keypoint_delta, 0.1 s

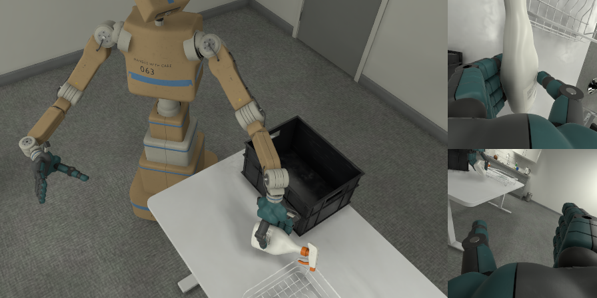R -622 1333 974, 71 7 -70, -63 -37 -68, 156, tips 0 -96 181, 43 93 184, 14 93 184, -14 93 184, -43 93 184. L 231 1359 756, 0 92 -38, -67 -28 -68, 54, tips 0 44 180, 43 -36 184, 14 -36 184, -14 -36 184, -43 -36 184. Camera 1458, 3 75 67, 100 -4 0

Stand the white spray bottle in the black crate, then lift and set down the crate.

R500500500500500500500500500 L498484504515501503497493481t500476495i500511498m500511498r500511498l500511498
